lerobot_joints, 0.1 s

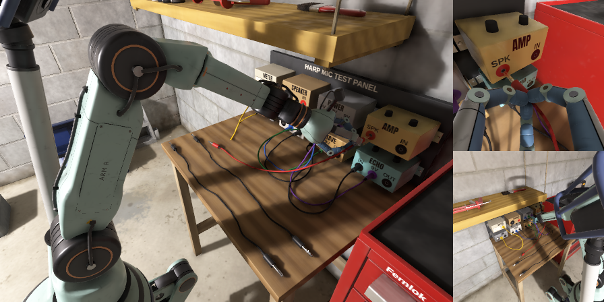R joints -1 9 101 -89 40 -133, 640 -151 147, 64 -63 -44, -77 -53 -36, 2, tips 0 -9 130, 8 2 133, -9 2 134. Torso joints 8. Base. Camera 96 -428 535, 40 70 -60, 84 -53 -6
{"j1.pos": -0.8, "j2.pos": 9.4, "j3.pos": 100.8, "j4.pos": -89.5, "j5.pos": 39.6, "j6.pos": -133.2, "grip.pos": 1, "thumb_x.pos": 0.0, "thumb_y.pos": -8.9, "thumb_z.pos": 129.9, "index_x.pos": 8.5, "index_y.pos": 1.7, "index_z.pos": 133.4, "middle_x.pos": -8.8, "middle_y.pos": 1.6, "middle_z.pos": 133.5, "t1.pos": 7.8, "forward.pos": 0.0, "left.pos": 0.0, "turn_left.pos": 0.0}

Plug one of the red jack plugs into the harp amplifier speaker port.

{"j1.pos": -1.0, "j2.pos": 10.6, "j3.pos": 99.1, "j4.pos": -89.0, "j5.pos": 40.2, "j6.pos": -133.7, "grip.pos": 0, "thumb_x.pos": 0.0, "thumb_y.pos": -6.1, "thumb_z.pos": 128.6, "index_x.pos": -3.3, "index_y.pos": -1.9, "index_z.pos": 125.6, "middle_x.pos": 3.3, "middle_y.pos": -2.2, "middle_z.pos": 125.1, "t1.pos": 7.8, "forward.pos": 0.0, "left.pos": 0.0, "turn_left.pos": 0.0}
